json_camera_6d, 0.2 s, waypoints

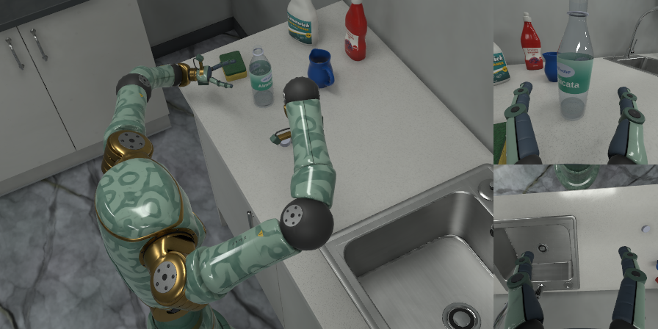R 117 -16 1292, 11 63 77, -42 -67 61, 83, tips 0 -50 96, 0 49 97. L -43 -254 1790, 99 -1 -14, -8 78 -62, 83, tips 0 50 96, 0 -49 97. Camera 1330, -11 -63 -77
{"right": {"position": [0.117, -0.016, 1.292], "rotation": [-0.903, 0.386, -0.191, -0.417, -0.674, 0.610], "gripper": 0.083, "thumb": [0.000, -0.050, 0.096], "index": [0.000, 0.049, 0.097]}, "left": {"position": [-0.043, -0.254, 1.790], "rotation": [-0.111, -0.626, -0.772, -0.079, 0.779, -0.621], "gripper": 0.083, "thumb": [0.000, 0.050, 0.096], "index": [0.000, -0.049, 0.097]}}

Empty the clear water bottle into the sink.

{"right": {"position": [0.117, -0.017, 1.291], "rotation": [-0.902, 0.387, -0.190, -0.417, -0.674, 0.609], "gripper": 0.083, "thumb": [0.000, -0.049, 0.096], "index": [0.000, 0.049, 0.097]}, "left": {"position": [0.018, -0.249, 1.795], "rotation": [-0.111, -0.625, -0.773, -0.087, 0.781, -0.619], "gripper": 0.083, "thumb": [0.000, 0.050, 0.096], "index": [0.000, -0.049, 0.097]}}
